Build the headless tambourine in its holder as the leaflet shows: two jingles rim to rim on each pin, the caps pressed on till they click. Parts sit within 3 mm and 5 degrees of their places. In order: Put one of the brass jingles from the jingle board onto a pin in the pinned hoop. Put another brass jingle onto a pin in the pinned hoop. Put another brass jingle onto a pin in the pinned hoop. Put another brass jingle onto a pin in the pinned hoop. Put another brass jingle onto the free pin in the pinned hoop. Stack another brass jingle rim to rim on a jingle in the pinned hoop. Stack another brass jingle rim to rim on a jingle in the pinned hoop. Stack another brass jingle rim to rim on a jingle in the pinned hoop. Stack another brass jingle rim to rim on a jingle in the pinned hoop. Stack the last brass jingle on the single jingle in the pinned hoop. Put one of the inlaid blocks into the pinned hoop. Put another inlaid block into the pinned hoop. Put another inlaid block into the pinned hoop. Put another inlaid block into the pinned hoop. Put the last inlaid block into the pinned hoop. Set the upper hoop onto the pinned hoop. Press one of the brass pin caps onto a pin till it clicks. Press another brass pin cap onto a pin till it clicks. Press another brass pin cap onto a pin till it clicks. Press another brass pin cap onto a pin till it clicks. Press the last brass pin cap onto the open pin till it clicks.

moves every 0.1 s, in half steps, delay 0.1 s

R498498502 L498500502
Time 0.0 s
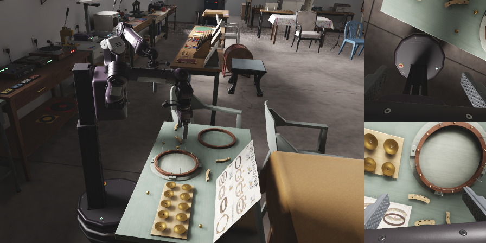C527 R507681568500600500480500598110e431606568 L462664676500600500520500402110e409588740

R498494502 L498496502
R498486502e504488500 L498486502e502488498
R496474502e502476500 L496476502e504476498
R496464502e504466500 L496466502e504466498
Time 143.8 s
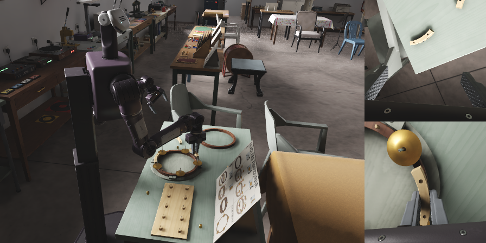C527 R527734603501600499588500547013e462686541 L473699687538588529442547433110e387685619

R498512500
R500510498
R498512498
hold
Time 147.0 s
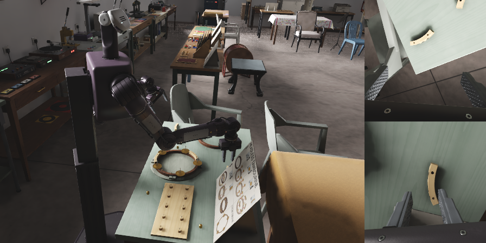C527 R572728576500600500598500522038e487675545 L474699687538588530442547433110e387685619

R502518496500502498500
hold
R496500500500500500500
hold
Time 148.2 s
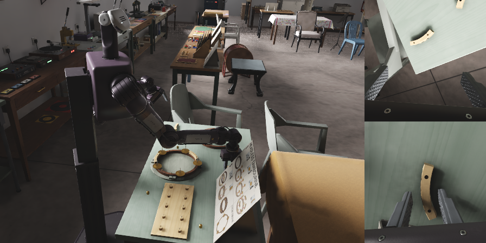C527 R574743575500600500598500520038e489674546 L473699687538588530442547433110e387685619

hold
hold
R498498498500500500462
hold
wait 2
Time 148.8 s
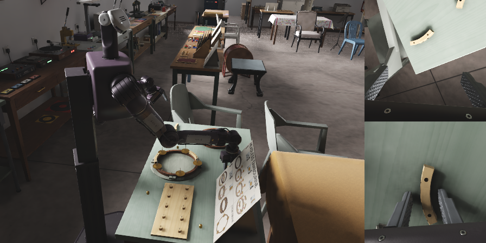C527 R574745575500600500598500521038e489673546 L473699687538588530442547433110e387685619

R498498500
hold
hold
hold
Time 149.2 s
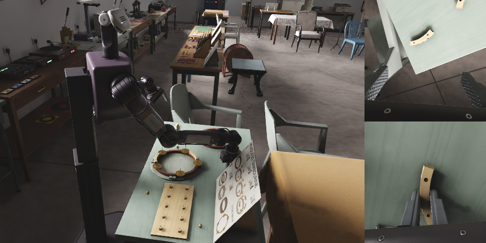C527 R574745575500600500598500520014e489673546 L473699687538588529442547433110e387685619

hold
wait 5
R498478498
R496454498
R490434497500498500500
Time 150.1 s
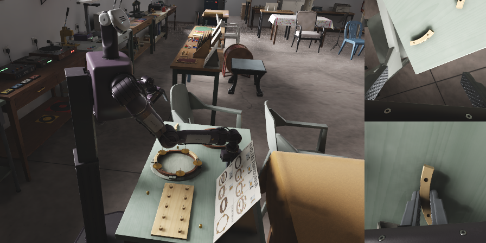C527 R574741575500600500598500520013e489674546 L474699687538588529442547433110e387685619

R478422497500494500500
R456424496500486500500
R432436494500480502500
R414458493498474502500
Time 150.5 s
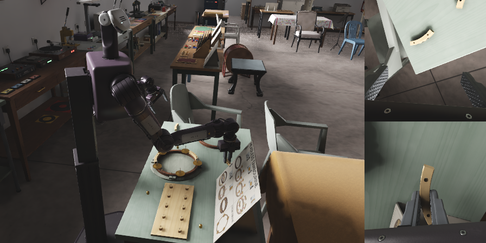C527 R567725575501600501596499528013e483678543 L474699687538588529442547433110e387685619

R400478491498468502500
R392492490500466502500
R392500492500466502500e413528477
R390502492500466502500
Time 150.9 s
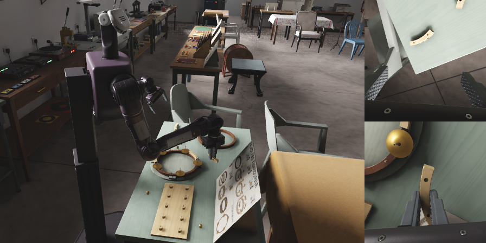C527 R545721573501600500587499550013e467686536 L473699687538588529442547433110e387685619

R390502490500466502500
R390502492500464502500
R392502492500464502500
R394502490500466500500
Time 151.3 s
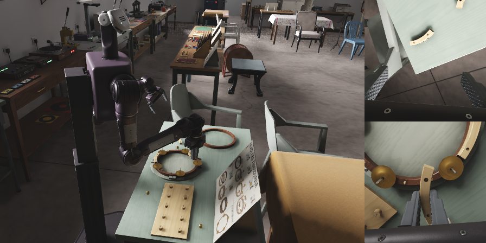C527 R521721572500600500570500571013e447689530 L473699687538588529442547433110e387685619

R396504491500468500500
R400510491500470502500
R410514493500470502500
R434518495500478502500
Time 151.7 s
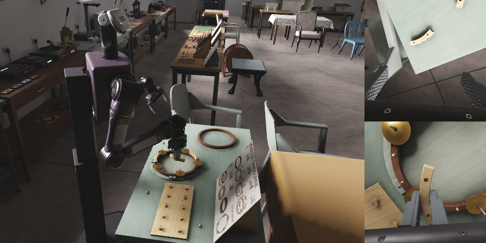C527 R499722571500600500551500586013e430686519 L473699687538588529442547433110e387685619

R460520496500488500500
R480514499500494500500
hold
hold
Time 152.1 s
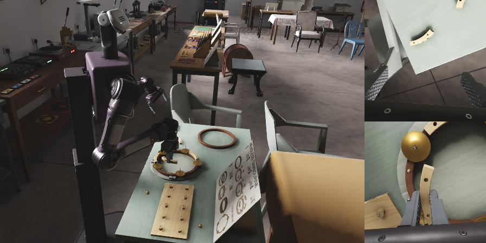C527 R491726570500600500543500590013e424683512 L473699687538588529442547433110e387685619

hold
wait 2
R500500500
hold
hold
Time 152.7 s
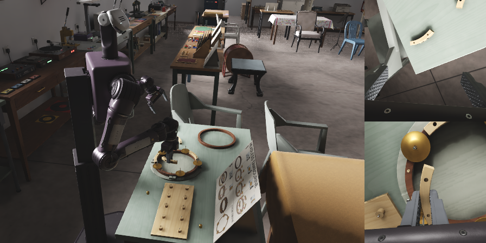C527 R492726570500600500543500590013e424683512 L473699687538588529442547433110e387685619

hold
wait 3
R495510486
R489522473
R484530465500498498500
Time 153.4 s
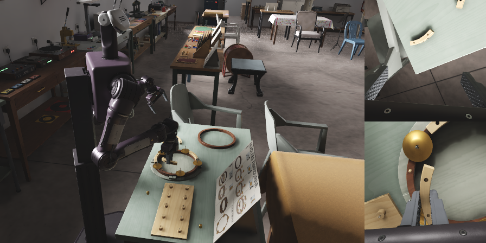C527 R491728569500600500543500590013e423683512 L474699687538588529442547433110e387685619

R484532467
R491528478
R497522490
R498516496
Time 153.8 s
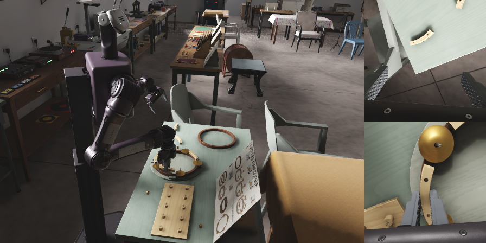C527 R489734563501600500542500591013e417679507 L473699687538588530442547433110e387685619

R498512498
R498512500
R498514498
hold
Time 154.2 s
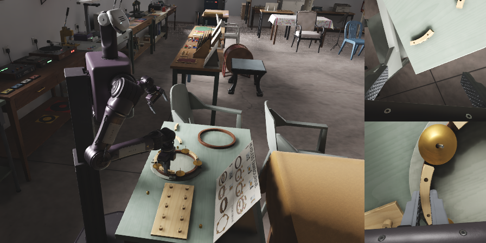C527 R488737563500600500542500591013e417679507 L473699687538588529442547433110e387685619

R500502498
hold
hold
R500500498500500500515
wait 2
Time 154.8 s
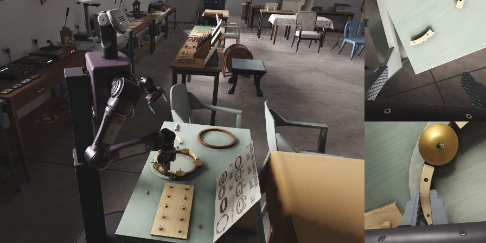C527 R489738563500600500542500591013e417679507 L473699687538588529442547433110e387685619

hold
hold
hold
hold
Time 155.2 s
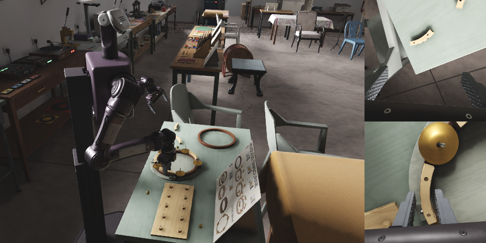C527 R489738563500600500542500591028e417679507 L474699687538588530442547433110e387685619

hold
R498500500
hold
R498500500
hold
R498500500
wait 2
R498482500
R498462500
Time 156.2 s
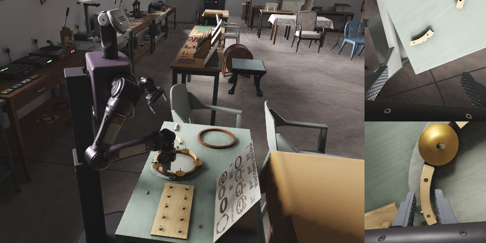C527 R489738563500600500542500591028e417679507 L473699687538588529442547433110e387685619

R498442500e495500510
R498432498e495502514
R498442498e499504512
R498460500e502504508
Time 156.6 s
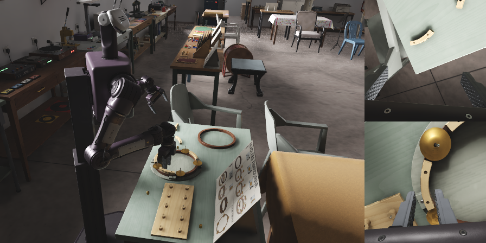C527 R488727563500600500542500591028e416679509 L473699687538588530442547433110e387685619

R500478500e504502506
Re502500502
hold
hold
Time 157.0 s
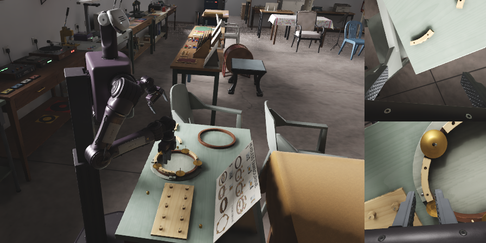C527 R489721563500600500542500591028e417680510 L473699687538588529442547433110e387685619

hold
B500504499
B501510498
B503517497
B504524496
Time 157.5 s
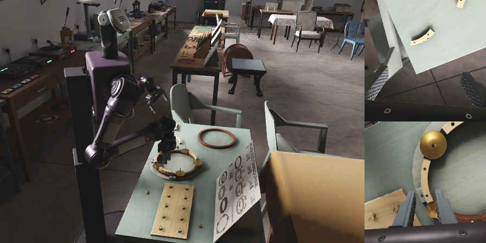C527 R488721564500600500542500591028e416680512 L473699688538588530442547434110e386685621

B504531494
B505537493
B506543492
B506548491
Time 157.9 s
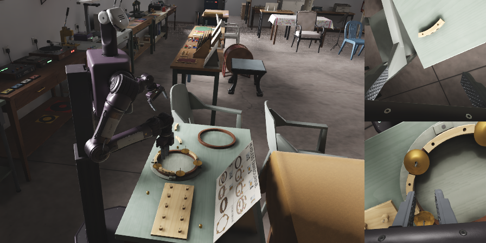C527 R485721576500600500544500590028e412680524 L472699700538588529441547434110e384685634

B507552490
B508556489
B508560489
B508563488
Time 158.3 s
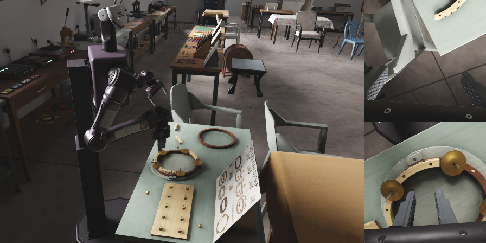C527 R479721596500600500547500588028e405680547 L470699721539588528439547436110e381685658

B509564488
B509564488
B509565488
B509564488
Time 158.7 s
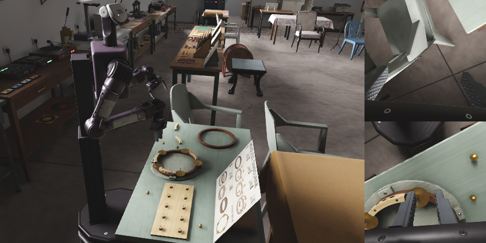C527 R473721622500600500550500587028e397680575 L469699747540588526437547438110e377685687

B509563488
B508560489
B508558489
B508554490
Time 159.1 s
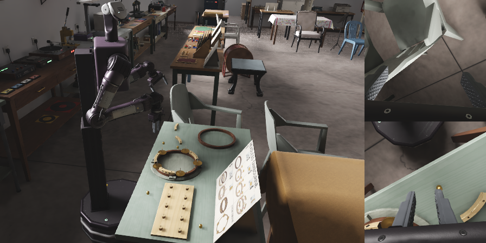C527 R468721647500600500553500585028e390680603 L469699772541588524435547441110e374685715

B507550490
B506545491
B505539493
B504533494
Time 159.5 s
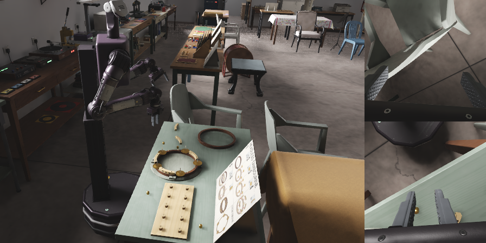C527 R465721668500600500556500583028e385680626 L469699793542588523433547443110e373685739

B504527495
B503520496
B502513497
B501506499
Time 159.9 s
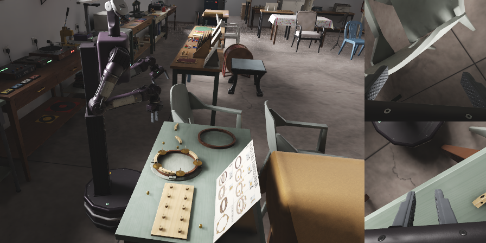C527 R463721679500600500557500582028e383680638 L469699804542588522432547444110e373685751

hold
hold
hold
hold
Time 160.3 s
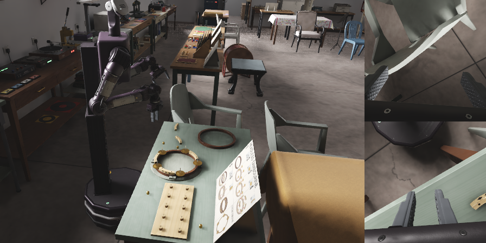C527 R463721680500600500557500582028e383680640 L470699805542588523432547444110e373685753

hold
R512498509500512500510
R527498517500526500500
R544500530500542500500
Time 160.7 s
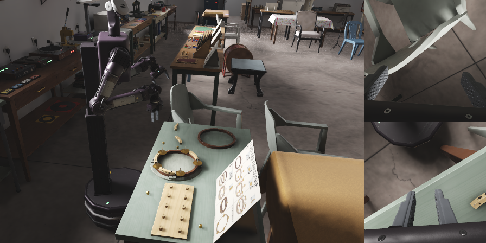C527 R464721681500600500560500580028e385680640 L470699805542588523432547444110e373685753

R560500539500558500500
R568500544500564500500
R570504548500566500500
R570508548500566498500
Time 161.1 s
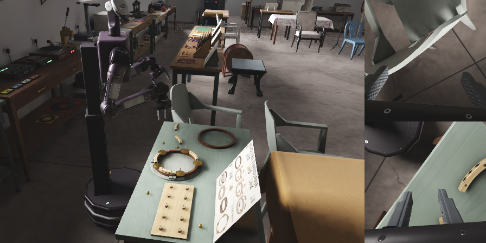C527 R477722689500600500587501550038e401687644 L470699805542588523432547444110e373685753

R568514546502566498500
R562528541502562498500
R552540535500552498500
R533540522500532500500
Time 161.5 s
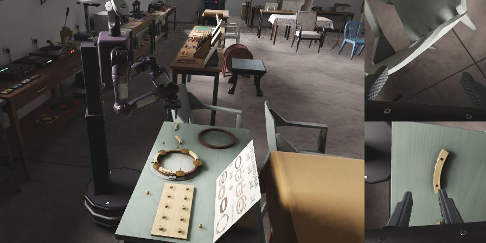C527 R493726699500600500600500502038e418689651 L470699805542588523432547444110e373685753

R513534511502514500500
R502520502502504498500
hold
hold
